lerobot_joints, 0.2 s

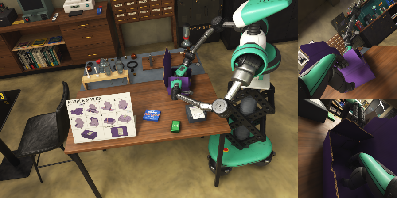R joints 80 37 -108 92 80 -20 -4, 486 -15 821, 6 10 -99, 47 87 12, 40, tips 15 20 124, 21 74 125, 4 75 126, -13 75 121, -28 76 109. L joints 30 52 -40 92 125 -55 -82, 457 134 897, 9 -52 -85, -16 83 -53, 57, tips 15 -11 124, 21 -81 125, 4 -84 125, -13 -85 122, -28 -86 109. Torso joints 300. Base. Camera 82 1451 2069, 32 -66 -67, -94 -33 -12
{"right_j1.pos": 79.8, "right_j2.pos": 36.5, "right_j3.pos": -108.4, "right_j4.pos": 91.6, "right_j5.pos": 79.6, "right_j6.pos": -20.2, "right_j7.pos": -3.8, "right_grip.pos": 41, "right_thumb_x.pos": 14.9, "right_thumb_y.pos": 19.8, "right_thumb_z.pos": 124.4, "right_index_x.pos": 21.1, "right_index_y.pos": 74.1, "right_index_z.pos": 125.1, "right_middle_x.pos": 4.1, "right_middle_y.pos": 74.9, "right_middle_z.pos": 125.6, "right_ring_x.pos": -12.7, "right_ring_y.pos": 74.6, "right_ring_z.pos": 121.4, "right_little_x.pos": -27.6, "right_little_y.pos": 76.5, "right_little_z.pos": 109.4, "left_j1.pos": 30.0, "left_j2.pos": 52.1, "left_j3.pos": -40.2, "left_j4.pos": 91.7, "left_j5.pos": 124.6, "left_j6.pos": -54.8, "left_j7.pos": -81.7, "left_grip.pos": 59, "left_thumb_x.pos": 14.9, "left_thumb_y.pos": -10.6, "left_thumb_z.pos": 124.4, "left_index_x.pos": 20.8, "left_index_y.pos": -81.0, "left_index_z.pos": 125.2, "left_middle_x.pos": 3.9, "left_middle_y.pos": -84.0, "left_middle_z.pos": 125.3, "left_ring_x.pos": -12.6, "left_ring_y.pos": -84.7, "left_ring_z.pos": 121.6, "left_little_x.pos": -27.6, "left_little_y.pos": -86.5, "left_little_z.pos": 109.4, "t1.pos": 300.5, "forward.pos": 0.0, "left.pos": 0.0, "turn_left.pos": 0.0}

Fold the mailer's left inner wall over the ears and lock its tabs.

{"right_j1.pos": 77.5, "right_j2.pos": 36.0, "right_j3.pos": -108.9, "right_j4.pos": 89.6, "right_j5.pos": 80.8, "right_j6.pos": -17.3, "right_j7.pos": -6.5, "right_grip.pos": 42, "right_thumb_x.pos": 16.0, "right_thumb_y.pos": 19.3, "right_thumb_z.pos": 125.3, "right_index_x.pos": 21.1, "right_index_y.pos": 74.2, "right_index_z.pos": 125.0, "right_middle_x.pos": 4.1, "right_middle_y.pos": 74.8, "right_middle_z.pos": 125.7, "right_ring_x.pos": -12.6, "right_ring_y.pos": 74.7, "right_ring_z.pos": 121.4, "right_little_x.pos": -27.6, "right_little_y.pos": 76.6, "right_little_z.pos": 109.4, "left_j1.pos": 30.5, "left_j2.pos": 49.1, "left_j3.pos": -41.0, "left_j4.pos": 89.9, "left_j5.pos": 125.2, "left_j6.pos": -54.0, "left_j7.pos": -83.2, "left_grip.pos": 63, "left_thumb_x.pos": 15.2, "left_thumb_y.pos": -10.2, "left_thumb_z.pos": 124.2, "left_index_x.pos": 20.8, "left_index_y.pos": -85.1, "left_index_z.pos": 125.3, "left_middle_x.pos": 3.9, "left_middle_y.pos": -84.2, "left_middle_z.pos": 125.4, "left_ring_x.pos": -12.6, "left_ring_y.pos": -84.5, "left_ring_z.pos": 121.6, "left_little_x.pos": -27.6, "left_little_y.pos": -86.3, "left_little_z.pos": 109.4, "t1.pos": 299.5, "forward.pos": 0.0, "left.pos": 0.0, "turn_left.pos": 0.0}
